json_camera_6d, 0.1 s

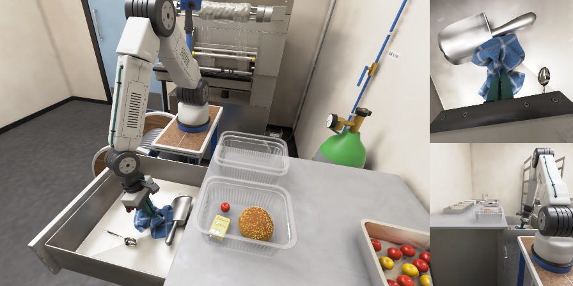R -226 241 710, 21 84 50, -22 54 -81, 4. Camera 655, 5 -83 -56
{"arm": {"position": [-0.226, 0.241, 0.710], "rotation": [0.953, -0.057, -0.299, -0.222, 0.541, -0.811], "gripper": 0.004}}

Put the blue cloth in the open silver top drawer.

{"arm": {"position": [-0.226, 0.243, 0.710], "rotation": [0.953, -0.056, -0.298, -0.222, 0.539, -0.813], "gripper": 0.044}}
